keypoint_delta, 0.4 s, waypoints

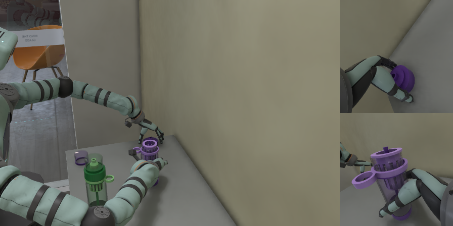R -70 728 1089, -43 56 71, 85 0 52, 81, tips 13 -10 103, 18 89 104, 3 90 105. L -79 784 1360, -1 100 0, -99 -1 -12, 81, tips 13 8 104, 18 -87 105, 3 -88 105. Base. Camera 1606, 0 43 90, 100 -1 0

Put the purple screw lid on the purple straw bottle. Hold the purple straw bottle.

R500500501506499503496499496t500509501i500495501m500495500 L500499500510501501491501499t500491501i500508501m500506500 B500500500
